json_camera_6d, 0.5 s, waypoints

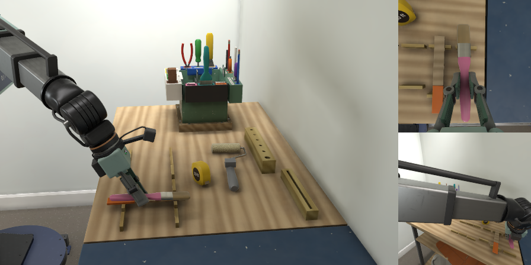R -132 143 882, 45 81 38, 16 34 -93, 15. Base. Camera 560, 0 -91 -41
{"arm": {"position": [-0.132, 0.143, 0.882], "rotation": [0.877, -0.480, -0.022, 0.164, 0.342, -0.925], "gripper": 0.015}, "base": [0.000, 0.000, 0.000]}

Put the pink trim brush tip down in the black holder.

{"arm": {"position": [-0.098, -0.015, 0.999], "rotation": [0.806, -0.254, 0.534, 0.559, 0.030, -0.829], "gripper": 0.000}, "base": [0.000, 0.000, 0.000]}
